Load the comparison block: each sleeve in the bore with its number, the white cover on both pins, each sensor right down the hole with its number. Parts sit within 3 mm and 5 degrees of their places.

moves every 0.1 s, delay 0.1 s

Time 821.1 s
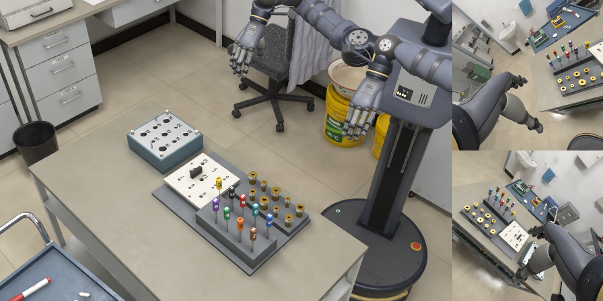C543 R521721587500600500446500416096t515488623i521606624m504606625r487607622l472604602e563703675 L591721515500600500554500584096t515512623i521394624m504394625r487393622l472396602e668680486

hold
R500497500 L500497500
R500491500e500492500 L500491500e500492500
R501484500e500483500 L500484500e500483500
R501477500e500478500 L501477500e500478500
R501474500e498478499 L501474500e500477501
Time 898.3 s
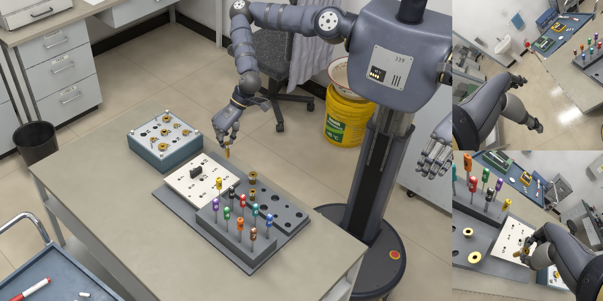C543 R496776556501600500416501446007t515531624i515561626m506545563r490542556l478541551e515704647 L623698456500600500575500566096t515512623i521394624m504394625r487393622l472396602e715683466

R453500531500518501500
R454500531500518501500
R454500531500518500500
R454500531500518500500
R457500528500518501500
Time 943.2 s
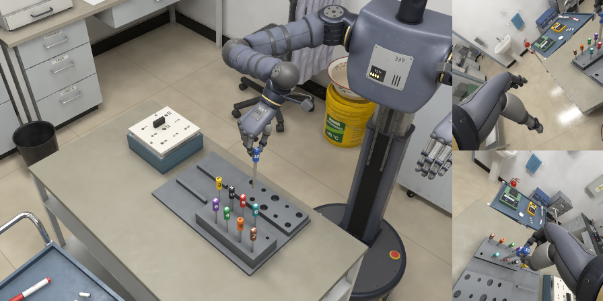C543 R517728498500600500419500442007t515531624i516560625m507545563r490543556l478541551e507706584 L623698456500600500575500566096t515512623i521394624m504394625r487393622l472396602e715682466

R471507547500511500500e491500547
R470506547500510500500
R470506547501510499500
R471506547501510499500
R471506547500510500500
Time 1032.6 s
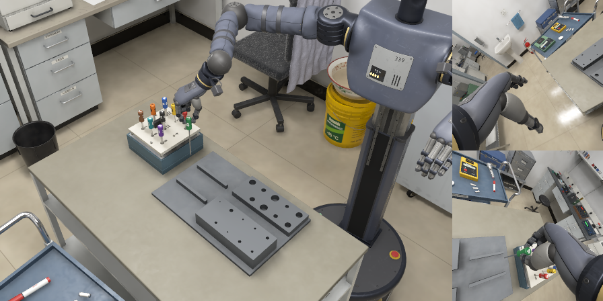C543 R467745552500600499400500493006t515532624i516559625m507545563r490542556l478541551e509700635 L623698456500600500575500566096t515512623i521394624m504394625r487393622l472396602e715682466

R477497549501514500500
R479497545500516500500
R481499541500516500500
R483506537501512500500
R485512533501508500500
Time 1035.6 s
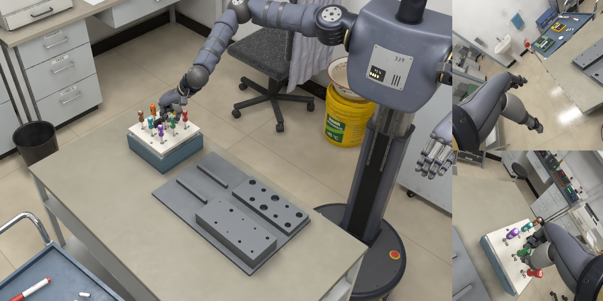C543 R452776583502600503403501526006t515532624i516560625m507545563r490543556l478541551e513701643 L623698456500600500575500566096t515512623i521394624m504394625r487393622l472396602e715682466

R500501500t499498500i499502500
Rt500497500i499503500
Rt500496500i500504500
Rt500496500i500505500m500500502r500498504l500499504
Rm500499507r500499504l500499503
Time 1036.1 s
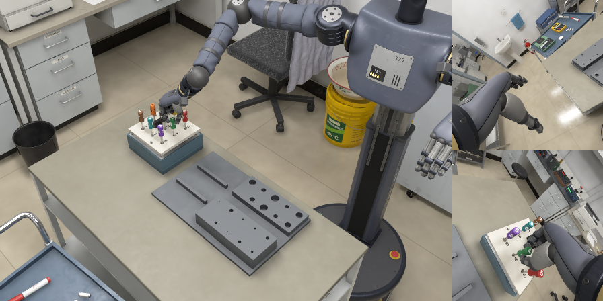C543 R452776583502600503403501526012t515528624i515565626m507545563r490543556l478541551e513701643 L623698456500600500575500566096t515512623i521394624m504394625r487393622l472396602e715682466

Rm499500506r500498507l501498506
Rm499500503l501499503
R500494500m500499504r500500504
R500485500r500500502l500500502
R502473498m500499504r500500502
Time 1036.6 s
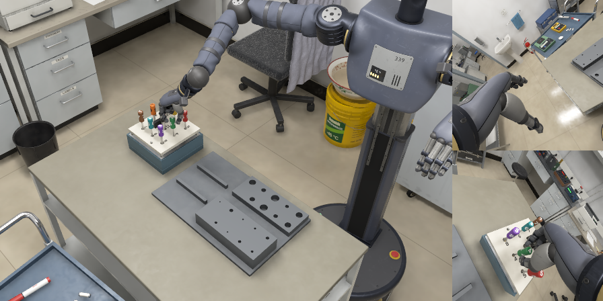C543 R452775583502600503403501526015t515526624i515568626m506543571r490541564l478539556e513701644 L623698456500600500575500566096t515512623i521394624m504394625r487393622l472396602e715682466

R505463495t500499500i500501500
R512462486t500490500i500509500m500501502r500500502l501500502
R520468475t500488500i500511500m500501501r500500501
R525478467
R526486465t500496500
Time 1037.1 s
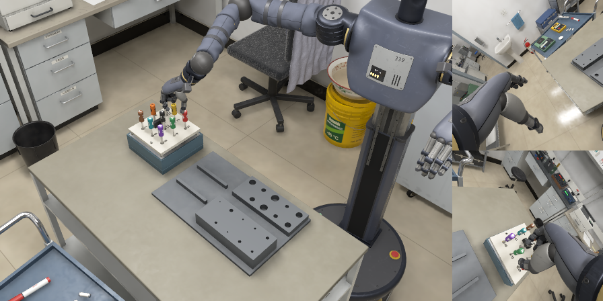C543 R459757575502600502403501526029t515517624i515577626m506543574r490540566l479539559e512699642 L623698456500600500575500566096t515512623i521394624m504394625r487393622l472396602e715682466

R522492470
R516495478
R510497489
R504499497
hold
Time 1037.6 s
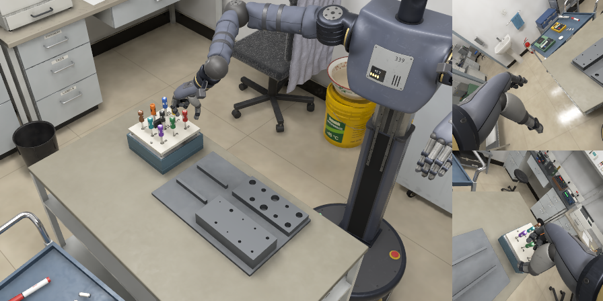C543 R468754564502600503403501526032t515514624i515579626m506543574r490540566l479539560e509701635 L623698456500600500575500566096t515512623i521394624m504394625r487393622l472396602e715682466

hold
hold
hold
hold
hold
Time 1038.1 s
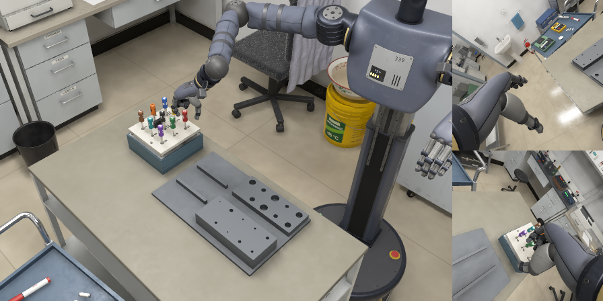C543 R468754564502600503403501526032t515514624i515579626m506543574r490540566l479539560e509701635 L623698456500600500575500566096t515512623i521394624m504394625r487393622l472396602e715682466

hold
hold
hold
hold
hold
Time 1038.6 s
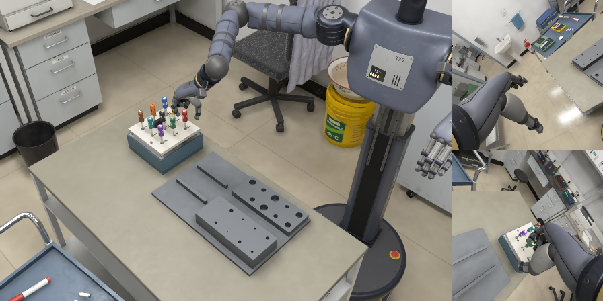C543 R468754564502600503403501526032t515514624i515579626m506543574r490540566l479539560e509701635 L623698456500600500575500566096t515512623i521394624m504394625r487393622l472396602e715682466

done
